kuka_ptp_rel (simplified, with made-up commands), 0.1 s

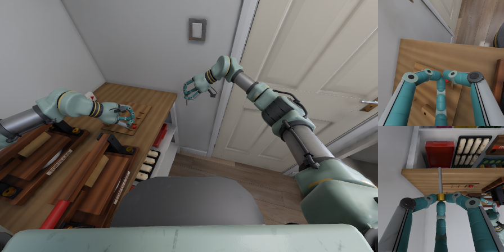R joints 75 18 -63 62 -105 76 57, 669 8 146, 18 71 -68, -74 55 38, 10, tips 0 -17 146, 15 9 146, -3 2 140. L joints 70 68 -75 113 -114 60 -130, 524 272 108, 44 -44 -79, -87 -44 -24, 3, tips 0 12 141, 7 -4 139, -7 -4 139. Torso joints 385. Base. Camera 104 1 555, 64 -1 -77, -1 -100 0

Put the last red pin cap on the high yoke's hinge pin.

R: GRIP(0.0)
R: SET_middle({middle_x -1.5, middle_y 0.0, middle_z 0.1})
L: PTP_REL {A1 -2.27, A2 -0.49, A3 0.08, A4 -2.17, A5 2.78, A6 -3.48, A7 -3.56}
L: GRIP(13.9)
L: SET_thumb({thumb_x 0.0, thumb_y 16.9, thumb_z 7.3})
L: SET_index({index_x 20.1, index_y -11.7, index_z 11.6})
L: SET_middle({middle_x -21.0, middle_y -11.7, middle_z 11.0})
